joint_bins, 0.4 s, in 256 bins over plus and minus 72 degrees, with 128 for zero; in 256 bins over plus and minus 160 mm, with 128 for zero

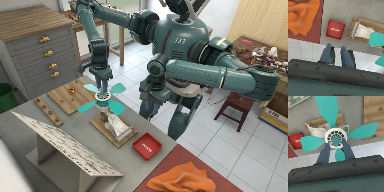R joints 114 35 -112 108 -73 77 -114, 426 -126 1036, 0 0 -100, 2 -100 0, 34. L joints 115 43 -105 116 -72 85 -110, 390 152 1075, 0 -1 -100, 1 -100 1, 29. Torso joints 430. Base. Camera 821 459 1615, -58 -47 -67, -68 73 7

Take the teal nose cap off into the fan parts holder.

124 127 126 129 124 125 130 80 128 128 128 128 128 128 128 66 128 128 128 128
